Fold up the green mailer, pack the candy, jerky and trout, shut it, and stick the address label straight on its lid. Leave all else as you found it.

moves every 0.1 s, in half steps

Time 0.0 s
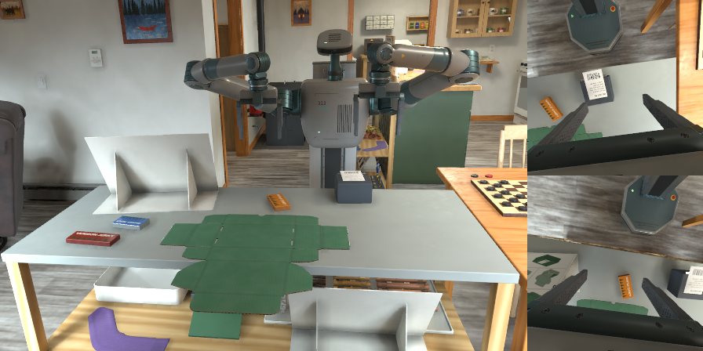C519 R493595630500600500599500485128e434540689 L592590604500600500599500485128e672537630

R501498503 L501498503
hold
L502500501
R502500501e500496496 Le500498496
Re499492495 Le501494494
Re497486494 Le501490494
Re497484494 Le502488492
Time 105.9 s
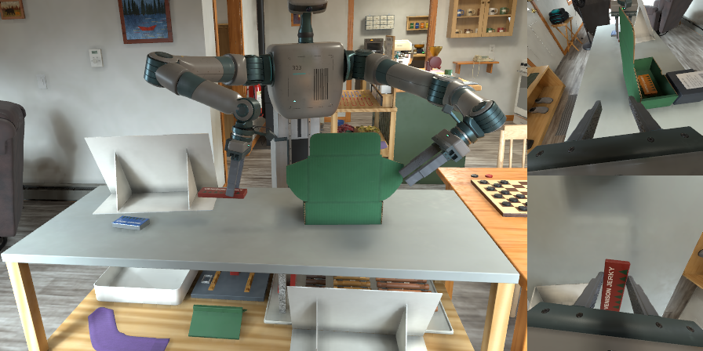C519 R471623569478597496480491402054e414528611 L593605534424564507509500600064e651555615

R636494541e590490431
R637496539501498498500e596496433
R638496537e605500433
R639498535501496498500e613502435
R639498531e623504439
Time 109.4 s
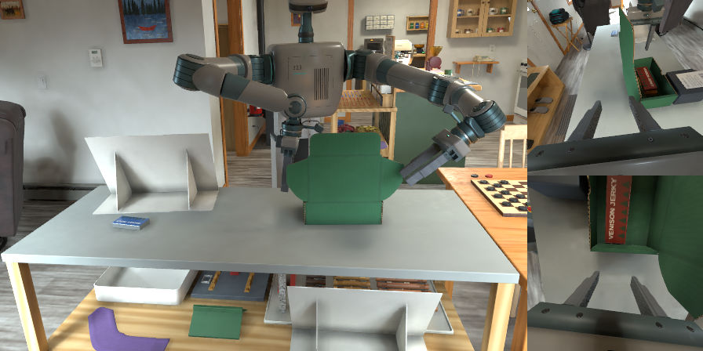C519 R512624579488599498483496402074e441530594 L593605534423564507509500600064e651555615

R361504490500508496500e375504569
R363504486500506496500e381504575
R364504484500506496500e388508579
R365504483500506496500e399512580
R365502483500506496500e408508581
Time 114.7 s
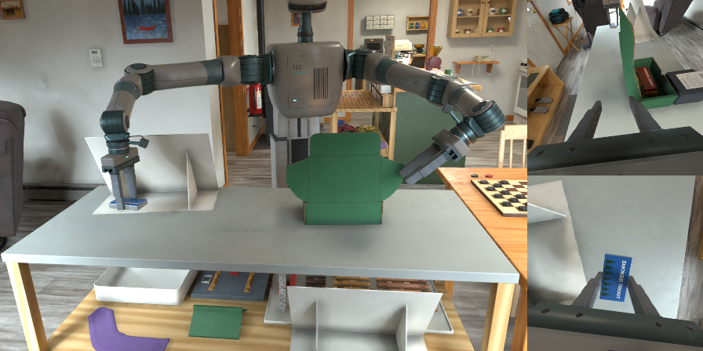C519 R384630568500600500468500405057e385539651 L593605534424564507509500600064e651555615

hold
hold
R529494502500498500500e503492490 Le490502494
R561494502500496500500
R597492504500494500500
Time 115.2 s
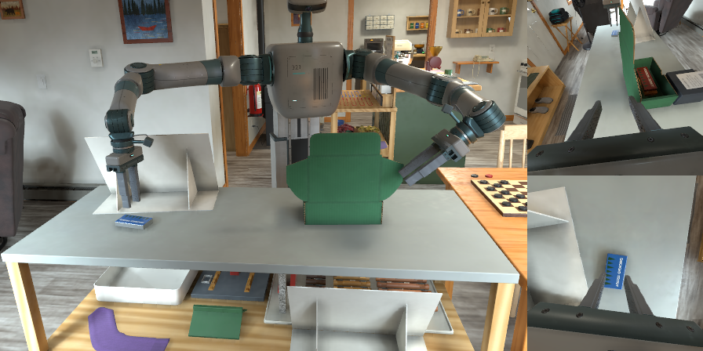C519 R390629568500600500469500405043e385538651 L593605534424564507509500600064e651555615

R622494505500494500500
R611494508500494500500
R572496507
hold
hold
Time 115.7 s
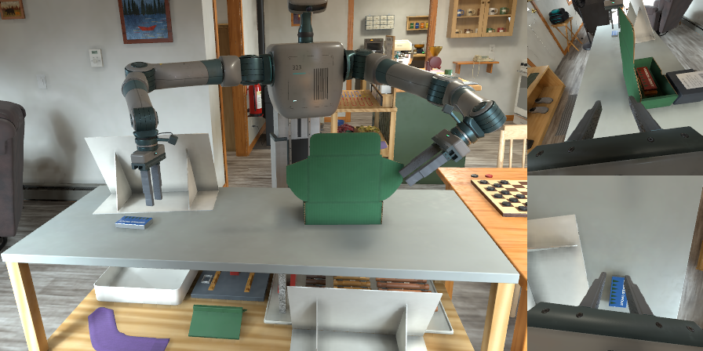C519 R406629569500600500472500404043e386537649 L593605534424564507509500600064e651555615

hold
hold
R483502502500500500509
R458506501500498500527
R426514501500496500500
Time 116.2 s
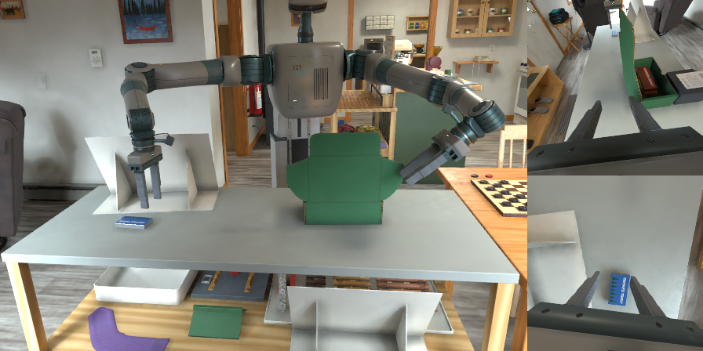C519 R402630569500600500472500404070e386538649 L593605534424564507509500600064e651555615

R407522502500496500505
R413540503499496502500
R436556503
R464560503499498502500
R485556503
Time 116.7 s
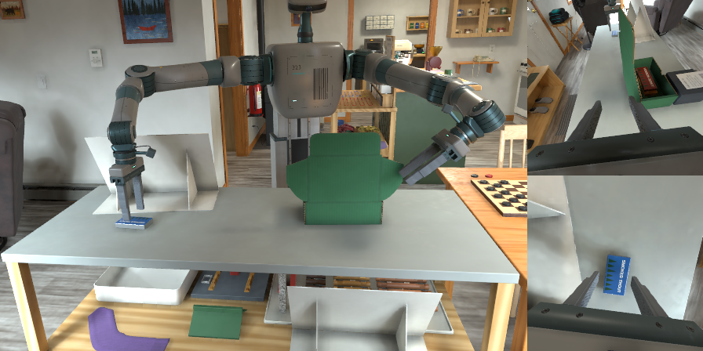C519 R388640569500600500475501403075e386540649 L593605534424564507509500600064e651555615

R496550502
R501542503
R502528501
hold
hold
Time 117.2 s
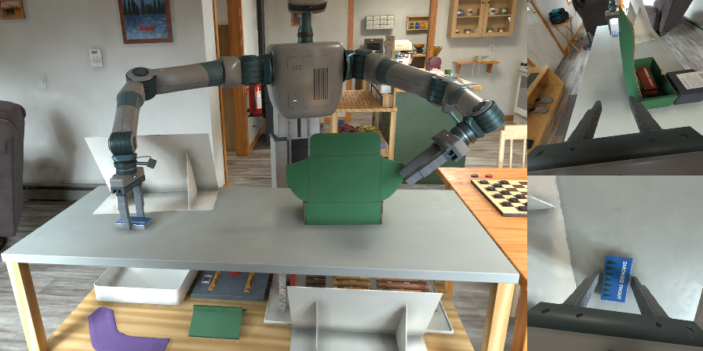C519 R387647569500600500475500403075e388542646 L593605534424564507509500600064e651555615

hold
R501496503500500500468
hold
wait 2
R502494504
R502480504
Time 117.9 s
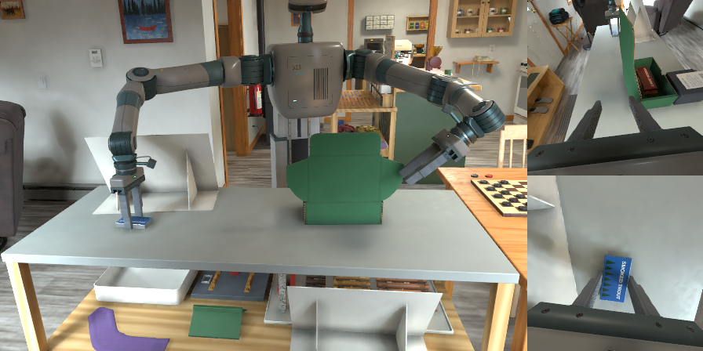C519 R387647569500600500475500403057e388542646 L593605534424564507509500600064e651555615

R502460501
R502436501
R502420501
R502418504
R502426504e494482510
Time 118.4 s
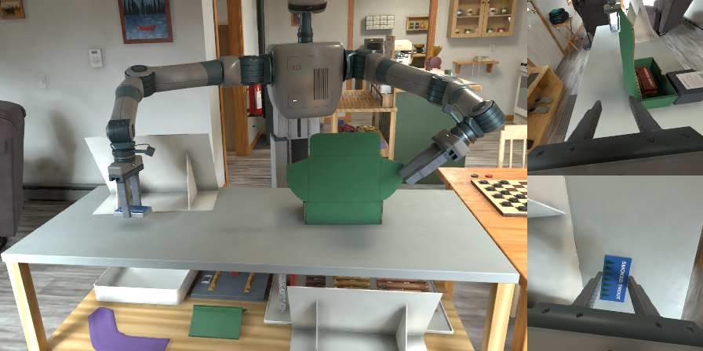C519 R387635569500600500475500403057e386540650 L593605534424564507509500600064e651555615

R502450504e497486501
Re500492496
R501488503
hold
R502494501
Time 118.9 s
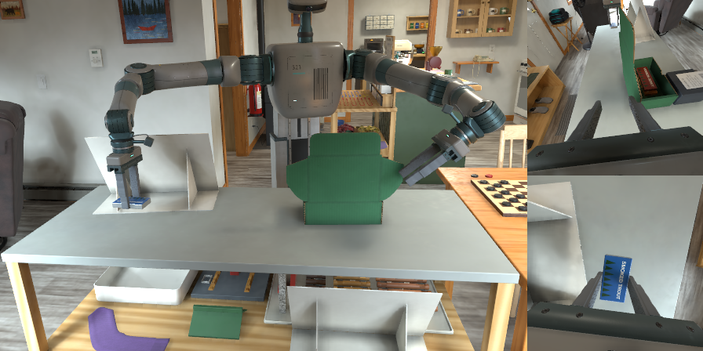C519 R387629569500600500475500403057e385538651 L593605534424564507509500600064e651555615

hold
R517496503
R543496501
R575494501500498500500
R607492501
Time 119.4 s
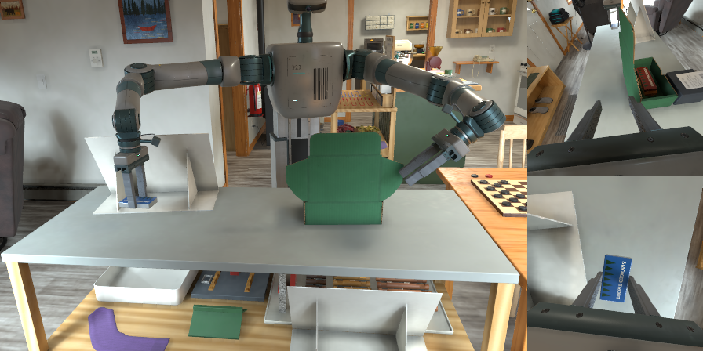C519 R395629569500600500475500403057e385538651 L593605534424564507509500600064e651555615

R629492504
R638492508500498500500e515490465 Le490498494
R640492509500496500500e518488460
R641492511e521488455
R642492514499496497500e523494451
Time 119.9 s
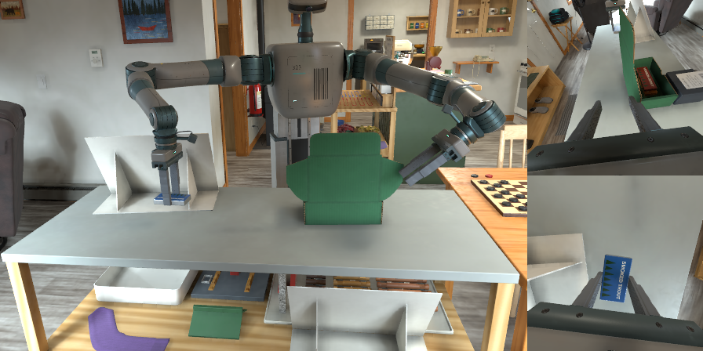C519 R423628570499600500477500403057e388537645 L593605534424564507509500600064e651555615

R642492514e528494447
R641490516499496497500e535490439
R640490518
R639490519500496500500
R640490520500496500500
